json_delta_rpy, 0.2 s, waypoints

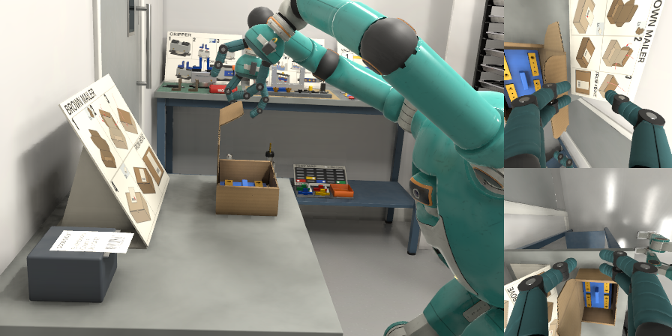R 567 -265 172, 14 -1 -99, -99 1 -14, 33, tips 0 -25 145, 12 25 146, -12 25 146. L 615 5 281, 67 -1 -74, 74 1 67, 50, tips 0 34 145, 12 -33 146, -12 -33 146. Base. Camera 621 1230 451, -5 -96 -28, -100 4 5

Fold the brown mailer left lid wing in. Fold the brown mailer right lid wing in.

{"right": {"position": {"x": 0.1, "y": 0.1, "z": -0.1}, "grip": 0.27, "thumb": {"thumb_x": 0.0, "thumb_y": -0.5, "thumb_z": -0.1}, "index": {"index_x": 0.0, "index_y": 0.3, "index_z": 0.1}, "middle": {"middle_x": 0.0, "middle_y": 0.3, "middle_z": 0.1}}, "left": {"position": {"x": 7.5, "y": 28.7, "z": -6.4}, "rotation": {"roll": 0.1, "pitch": 1.5, "yaw": -0.9}, "grip": 0.33, "thumb": {"thumb_x": 0.0, "thumb_y": -4.0, "thumb_z": 0.0}, "index": {"index_x": 0.0, "index_y": 5.0, "index_z": 0.0}, "middle": {"middle_x": 0.0, "middle_y": 4.0, "middle_z": 0.0}}, "base": {"forward": 0.1, "left": -0.2, "turn_left": 0.0}}
